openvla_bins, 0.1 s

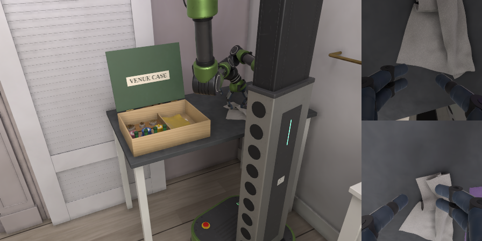R 275 -173 1637, 4 89 46, 93 -20 29, 40, tips 0 -29 145, 12 28 146, -12 28 146. L 309 -82 1494, 4 88 47, 100 -2 -5, 40, tips 0 29 146, 12 -28 146, -12 -28 146. Base. Camera 715, -4 -88 -46

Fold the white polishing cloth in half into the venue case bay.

126 127 129 128 130 129 80 128 128 128 128 128 128 128 128 128 126 132 134 129 136 132 81 128 128 128 128 128 128 128 128 128 128 128 128
